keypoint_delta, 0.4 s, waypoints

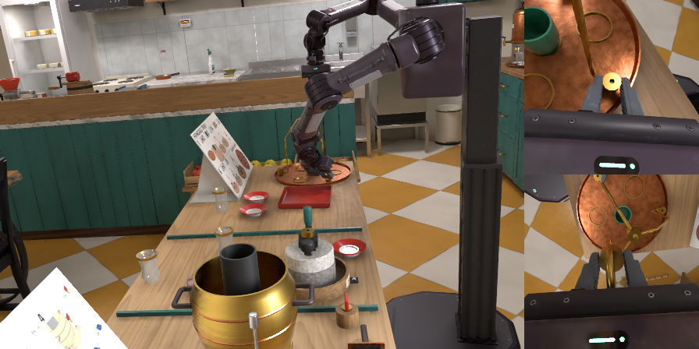R 188 324 1990, -1 100 0, -99 -1 14, 32. L 194 615 1858, 42 70 58, 81 -1 -59, 23. Base. Camera 651, -3 30 95, 100 10 0

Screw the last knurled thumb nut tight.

R501499500489500501509500498 L490499510524502467512501498 B500500500
